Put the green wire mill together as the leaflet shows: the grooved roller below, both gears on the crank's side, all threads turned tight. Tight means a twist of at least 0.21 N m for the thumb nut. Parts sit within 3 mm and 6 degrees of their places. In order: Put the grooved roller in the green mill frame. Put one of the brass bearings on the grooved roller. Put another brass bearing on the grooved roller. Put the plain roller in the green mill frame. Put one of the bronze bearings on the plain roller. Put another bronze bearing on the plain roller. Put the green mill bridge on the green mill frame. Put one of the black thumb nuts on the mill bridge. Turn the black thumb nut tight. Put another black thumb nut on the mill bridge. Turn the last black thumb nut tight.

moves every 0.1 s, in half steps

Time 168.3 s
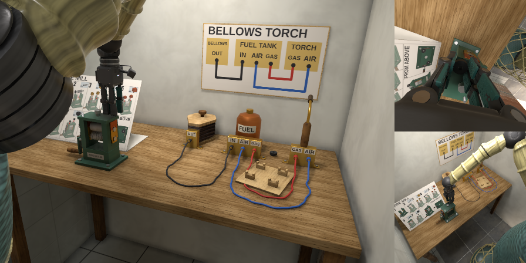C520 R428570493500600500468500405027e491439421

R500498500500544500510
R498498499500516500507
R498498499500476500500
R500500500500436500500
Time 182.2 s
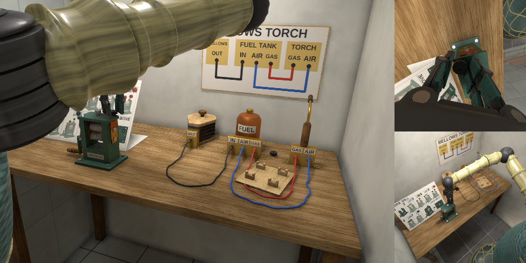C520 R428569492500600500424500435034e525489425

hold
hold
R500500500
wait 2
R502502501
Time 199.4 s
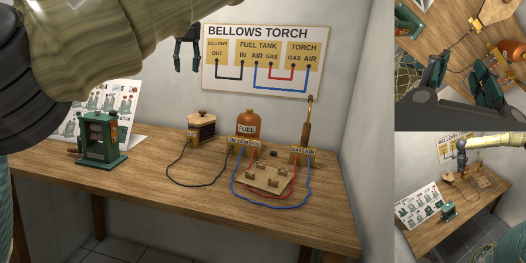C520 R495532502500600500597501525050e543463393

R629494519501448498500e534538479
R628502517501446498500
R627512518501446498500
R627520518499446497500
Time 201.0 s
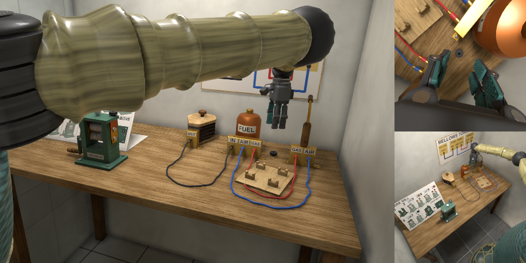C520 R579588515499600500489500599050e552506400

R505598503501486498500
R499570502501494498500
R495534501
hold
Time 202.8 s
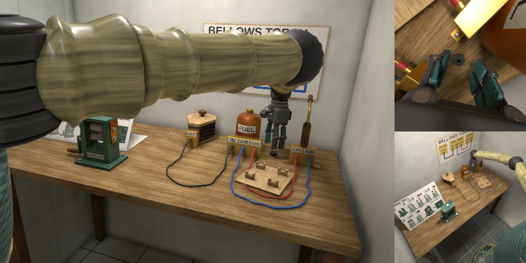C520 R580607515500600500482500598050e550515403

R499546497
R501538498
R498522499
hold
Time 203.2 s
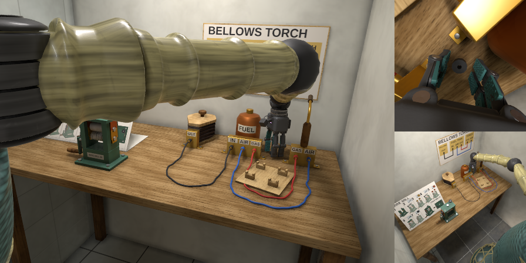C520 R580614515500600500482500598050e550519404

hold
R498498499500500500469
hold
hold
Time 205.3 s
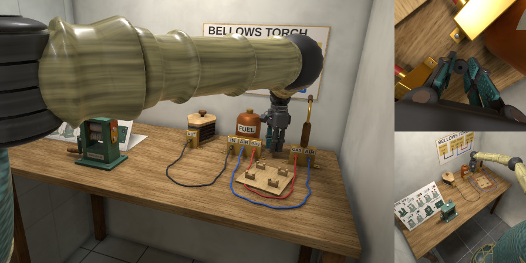C520 R580607515500600500482500598027e551516402

R498412499
R496404502500496500500
R490400501500492500500
R470394496498484499500
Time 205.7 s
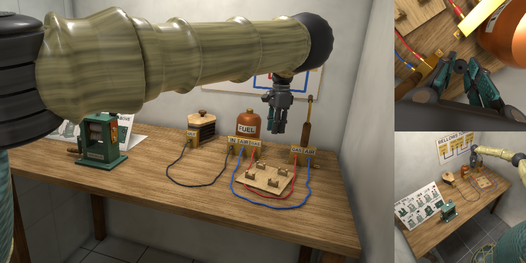C520 R579587515500600501479499598027e553506399

R449390492498476499500
R424398491499470502500
R406410490499468502500
R395424488499466502500
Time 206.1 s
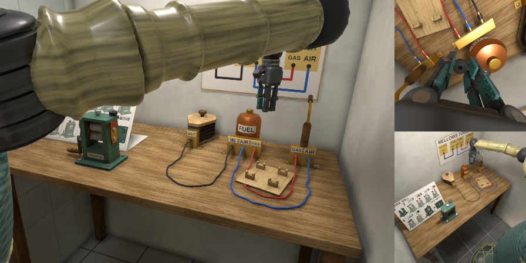C520 R564565513501600501459500591027e555494393

R386436487499462502500
R380446486497458501500
R376452485497458501500
R373458486499456502500
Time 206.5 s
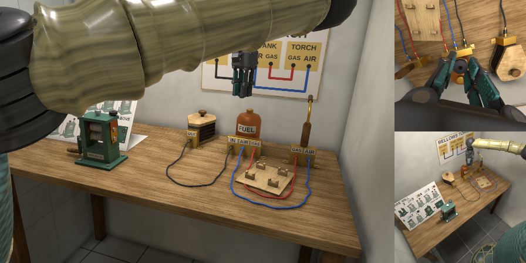C520 R539553509501600500434500575027e555486390

R373464486499454502500e491486506
R371468485499452502500
R371474485499452502500
R369478484499452502500
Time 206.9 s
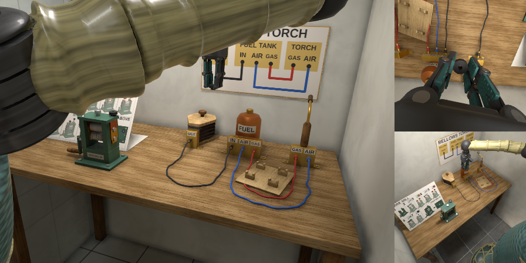C520 R512545506501600501412500548027e552482392

R368482486499450502500
R368484486499450502500
R368488486499452502500
R367492485499452502500
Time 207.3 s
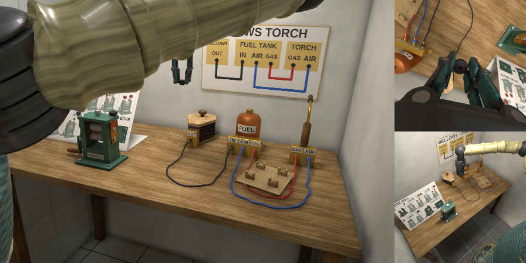C520 R484542502500600501401500513027e546478399

R367492485499452502500
R369496484499454502500
R369500484500456500500e454498552
R369504484500458500500
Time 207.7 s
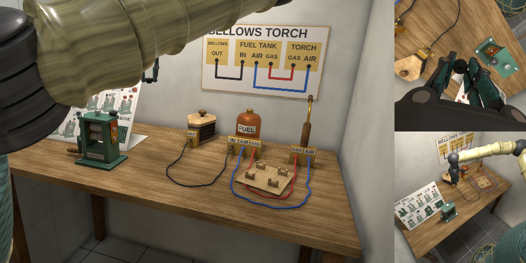C520 R455541498501600500403501478027e537476409

R371508485499460502500
R371512485499462502500
R371516485499464502500
R372524483502468501500
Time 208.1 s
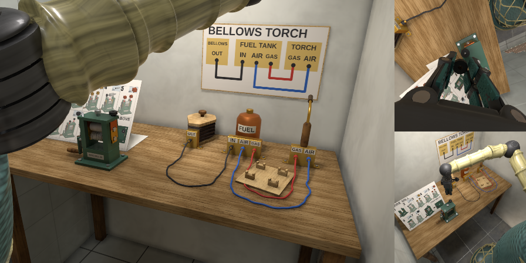C520 R427544495500600500413500450027e523475422

R377534484502472501500
R387548485499478502500
R406562490499484502500
R443562494502490501500
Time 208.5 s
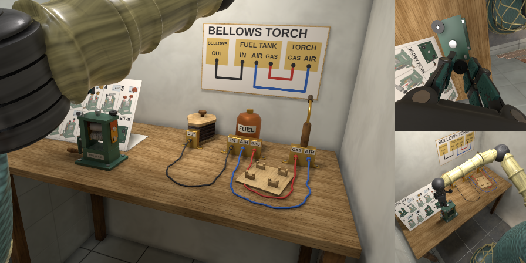C520 R403554492500600500423500436027e507479434

R479552496
R499530497
hold
hold
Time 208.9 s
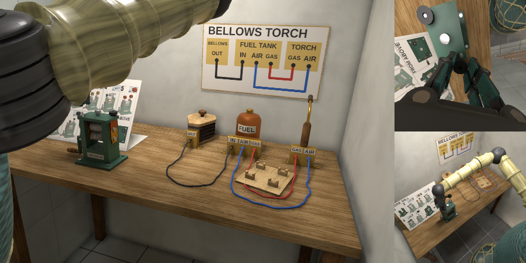C520 R400561491500600500424500435027e506482436

R499498502
hold
R502502497
R504504493499502502500
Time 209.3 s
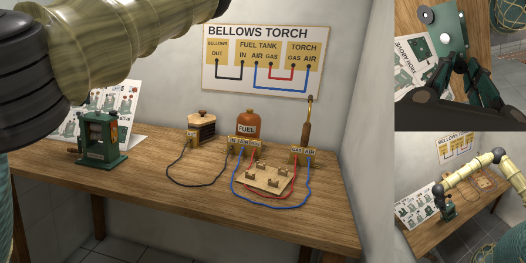C520 R400561491500600500424500435027e506482436

R504506493
R503506495
R503506495
R503506495
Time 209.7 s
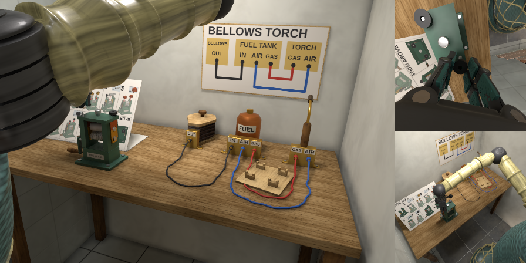C520 R401563490499600500424499435027e507483435

R503508495
R502508497
R501508498
R501508498
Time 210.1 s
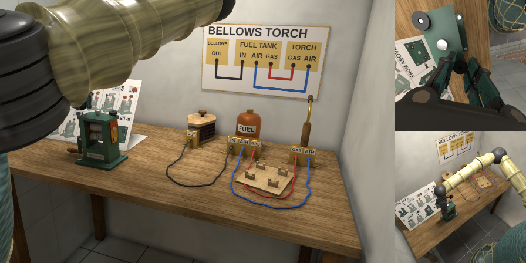C520 R402564489499600500424499435027e508484435

R500508500
R500508500
R500510500
R500510500
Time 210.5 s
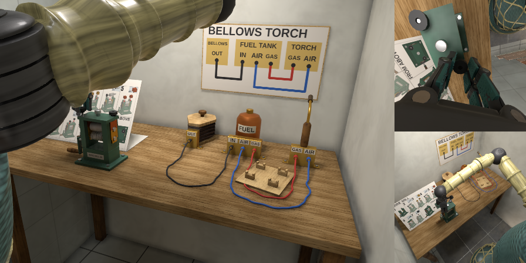C520 R402567489499600500424499435027e508485436

R500508500
R500508500
R498508499
R498508499
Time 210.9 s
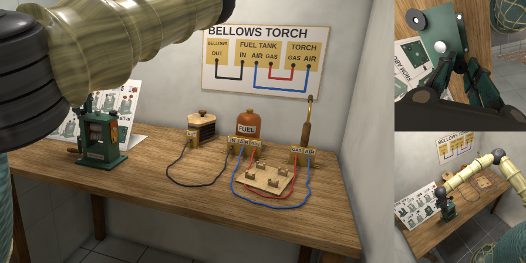C520 R402568489499600500424499435027e508486436

hold
hold
R498504499500522500500
R498504499500548500500
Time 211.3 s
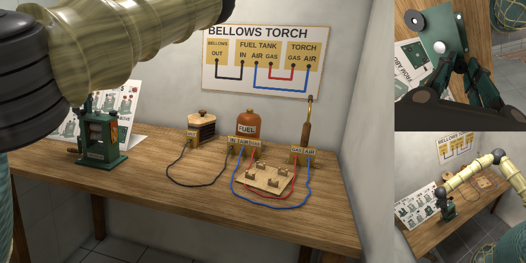C520 R402569489499600500420500440027e508485436

R498502499498574499500
R498502499497592501500e496488500
R498502499499602502500
R498502499500604500500
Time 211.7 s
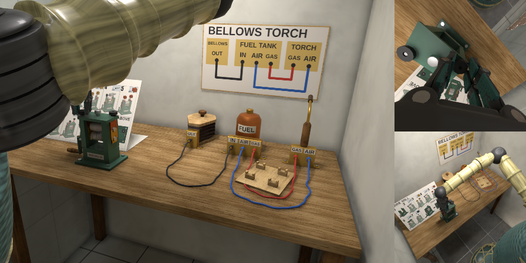C520 R402569489500600500400500501027e506481436

R498502499499604502500
R498502499499606502500
R498502499500606500500
R498502499499606502500
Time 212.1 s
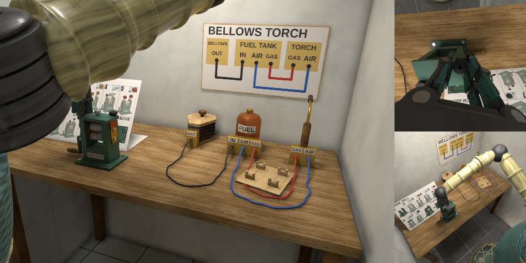C520 R402569489500600500431500572027e504475435

R498502499499606502500
R498502499498606499500
R498502499498604499500
R497502501500604500500
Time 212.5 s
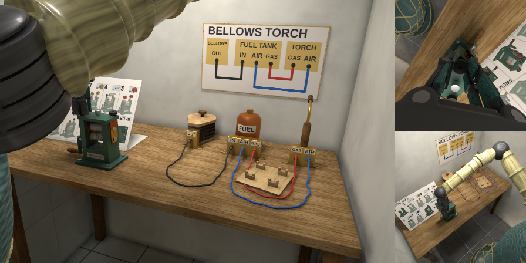C520 R402569489500600500503500600027e501468434

R497502501499606502500
R497502501499606502500
R497502501498604499500
R497502501498604499500
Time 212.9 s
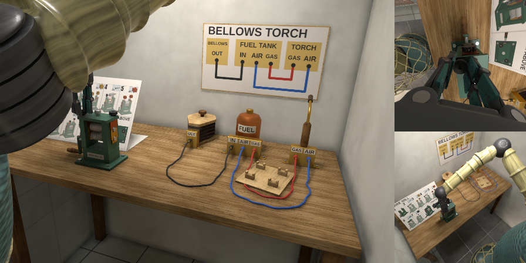C520 R402569489500600500574500568027e496460432

R497502501499606502500
R497502501499608502500e462454489
R497502501499610502500
R497502501500610500500
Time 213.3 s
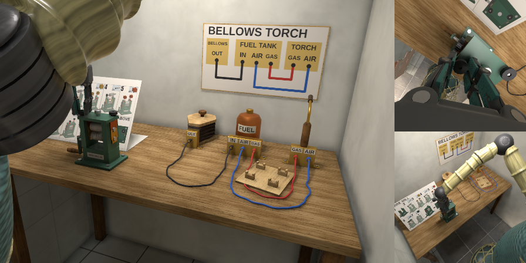C520 R402569489499600500600501492027e488451430

R497502501500604500500
R497500501500576500500
R497500501500550500500
R497500501499538502500
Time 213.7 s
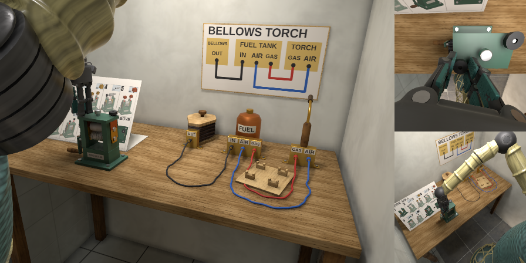C520 R402569489500600500578500438027e480443428

R497500501499536502500
R497500501500536500500
R497500501500536500500
R497500501500536500500
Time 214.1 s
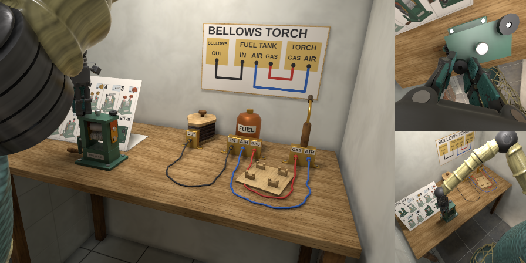C520 R402569489500600500561500421027e476440427

R497500501500536500500
R497500501500536500500
R497500501500536500500
R497500501500536500500
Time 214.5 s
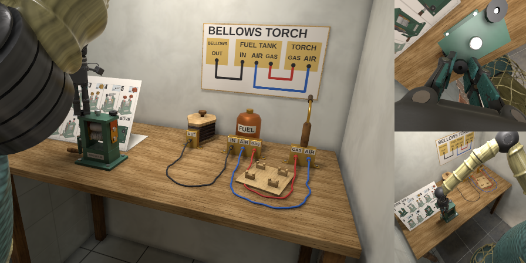C520 R402569489500600500533500406027e472436425

R497500501499542502500e467480492
R497500501499570502500
R496500500498594499500
R496500500498596499500
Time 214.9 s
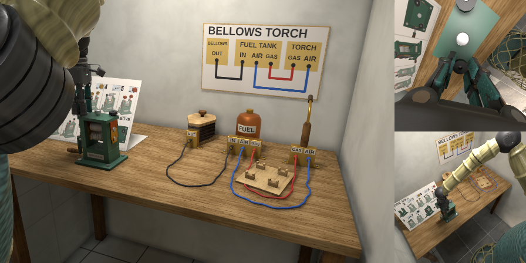C520 R402569489499600500483500402027e461430423

R496500500498586499500
R496500500498568499500
R496500500498540499510
R496500500500496500507
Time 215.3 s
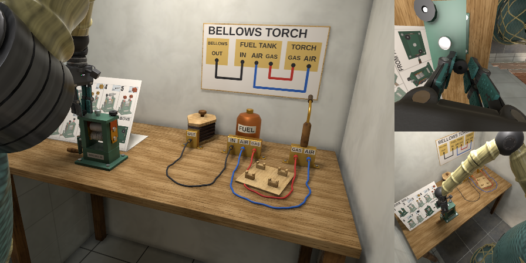C520 R402569489500600500437500422032e450426420

R500500500500456500500
R503500499500422500500
R503502499500400500500
R500500500500392500500
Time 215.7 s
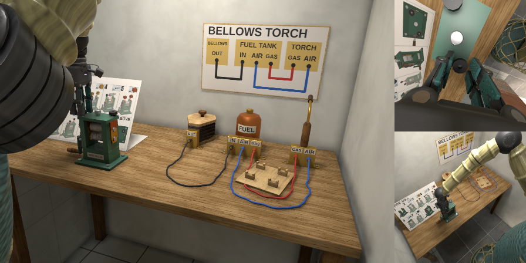C520 R402569489500600500485500401034e462431423

R500500500500390500500
R500500500500390500500
R500502500502390501500e562546517
R500502500502390501500
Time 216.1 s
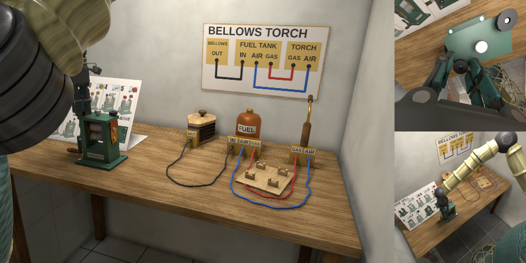C520 R402569489499600500564500423034e477441427

R498500499500390500500
R500500500500390500500
R500502500500390500500
R500502500500390500500
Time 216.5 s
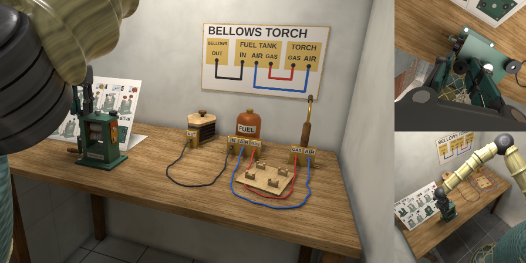C520 R402569489499600500600501496034e489452431

R500500500500390500500
R500500500502394501500
R500500500502396501500
R498500499500394500500
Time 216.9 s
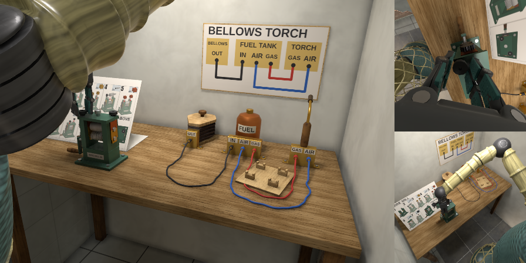C520 R402569489499600500572501570034e497462433

R498500499500394500500
R500500500500396500500
R500502500500396500500
R498502499500396500500
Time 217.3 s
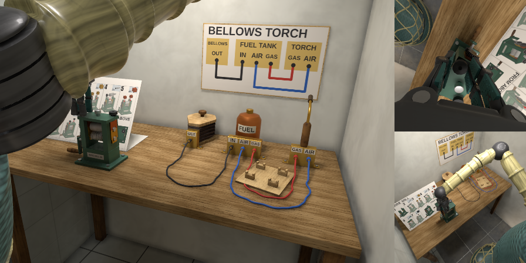C520 R402569489499600499500501600034e501471434

R500500500502394501500
R500500500502394501500
R500500500501396498500
R498500499500396500500
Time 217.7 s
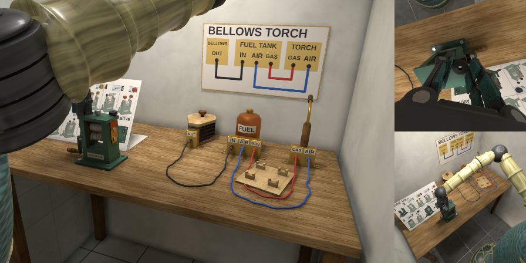C520 R402569489499600500428500570034e505478435

R498500499500394500500
R500500500502396501500
R500502500500398500500
R500500500500408500500
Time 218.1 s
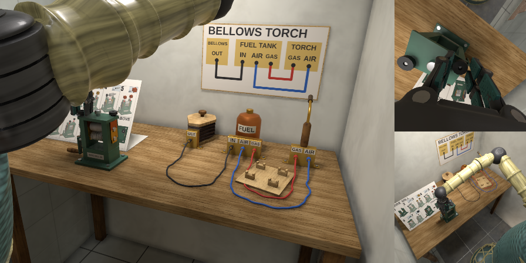C520 R402569489499600499400499498034e507483436

R498500499500428500500
R498500499501444498500
R498500499502454501500
R498500499502464501500
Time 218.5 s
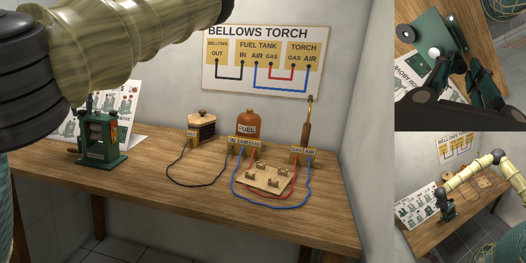C520 R402569489499600500412499453034e508486436

R500500500500482500500
hold
hold
hold
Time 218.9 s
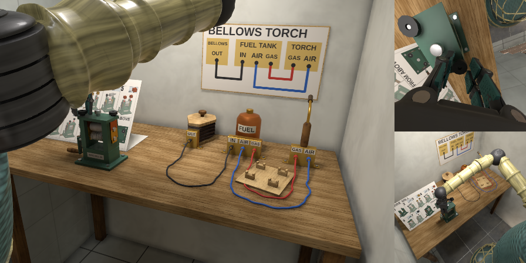C520 R402570489499600500416499446034e508487436

hold
hold
R500500500
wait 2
R500500500500522500485
R500500500500550500500
R500500500500574500500
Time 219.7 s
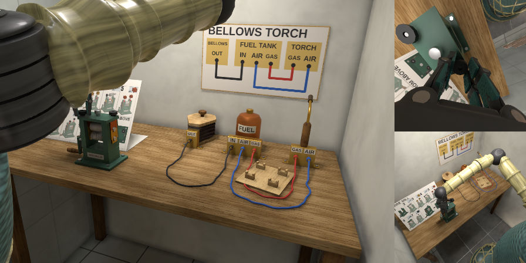C520 R402570489499600500407499462027e508485436

R498500499500590500500
R498500499498600499500
R498500499498604499500
R498500499500606500500
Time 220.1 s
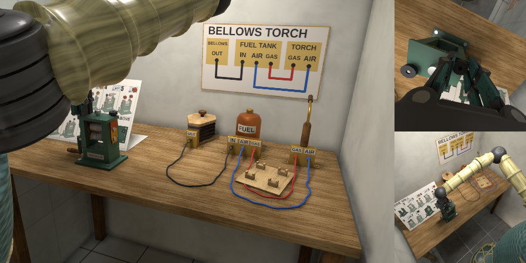C520 R402570489499600500406500534027e506480436

R498500499500606500500
R498500499498604499500
R498500499500604500500
R498500499500606500500
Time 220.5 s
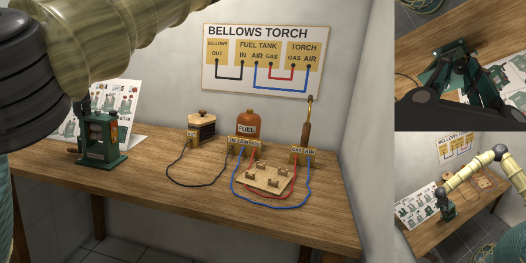C520 R402570489499600500458500591027e503474435

R498500499497606501500
R498500499497604501500
R498500499498604499500
R498500499498606499500
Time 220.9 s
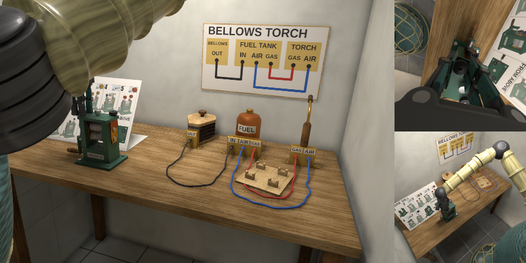C520 R402570489499600500536500593027e499466433

R498500499498606499500
R498498499497604501500
R498498499497604501500
R498498499497606501500
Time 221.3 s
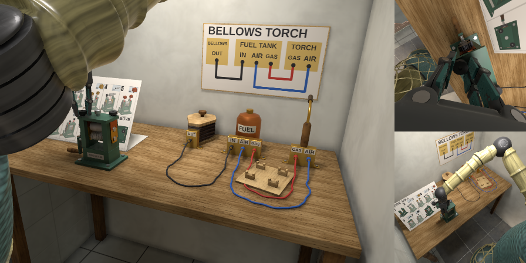C520 R402570489500600500592500539027e493458432

R498498499497608501500
R498498499499610502500
R498498499499610502500
R498498499499602502500
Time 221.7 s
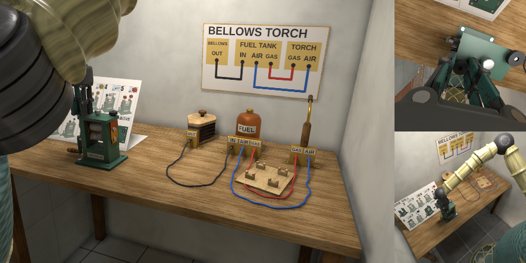C520 R402570489500600500591500459027e485448430

R498498499499576502500
R498498499500550500500
R498498499500538500500
R498498499499536502500
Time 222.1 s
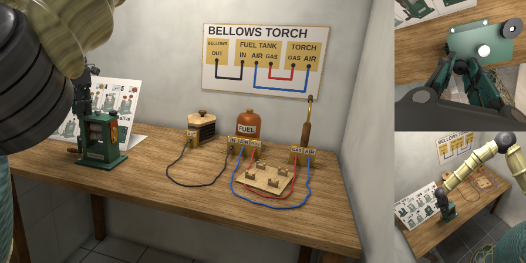C520 R402570489500600500564500423027e479443428

R498498499500536500500
R498498499500536500500
R498498499500536500500
R498498499500536500500
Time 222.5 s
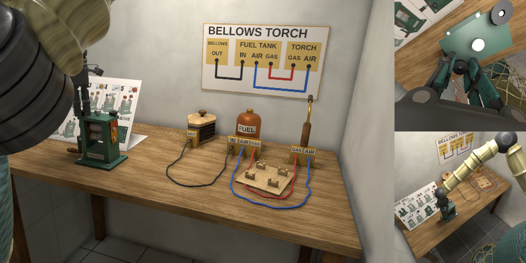C520 R402570489500600500540500408027e475439427

R498498499500536500500
R498498499500536500500
R498498499500536500500
R498498499499544502500
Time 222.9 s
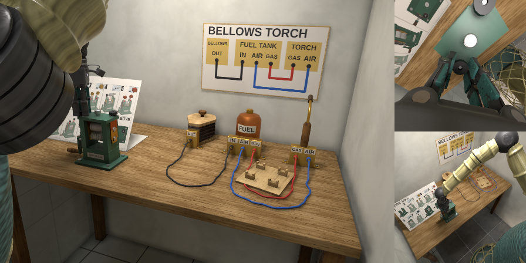C520 R402570489500600500513500401027e470436425

R498498499499570502500e450470486
R498498499500590500500
R498498499498582499500
R498498499498558499510
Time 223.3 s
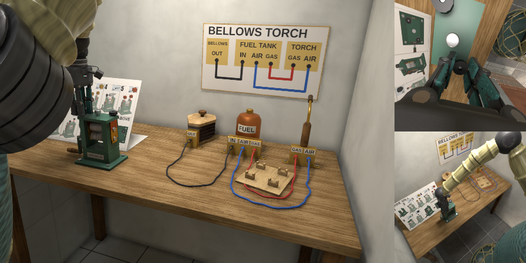C520 R402570489499600500457500410027e459429422

R498498499500522500507
R498498499500494500500
R500498500498482499500
R502500501498482499500
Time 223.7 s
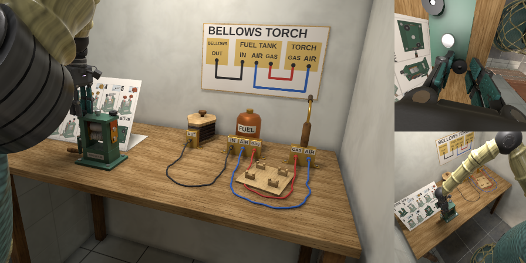C520 R402570489499600500453499412034e457429422

R500500500500482500500
R500500500500472500500
R500500500500438500500
R500500500500406500500
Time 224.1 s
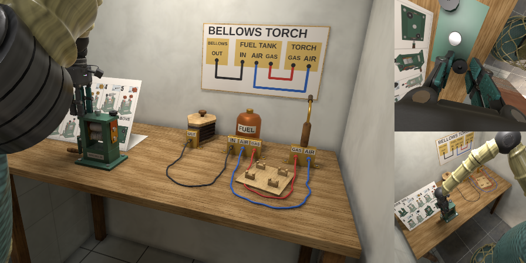C520 R402570489500600499471499404034e463432424

R502502501502392501500
R500500500502390501500
R498500499500390500500
R500500500500398500500
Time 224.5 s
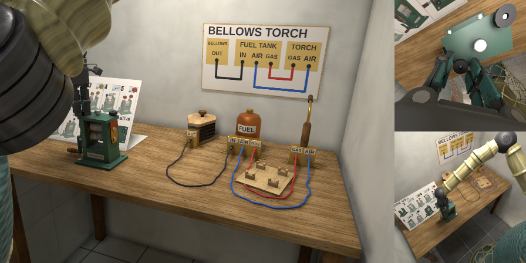C520 R402570489500600500558500419034e479442428

R500502500500424500500
R500500500502450501500
R498500499502462501500
R498500499500466500500
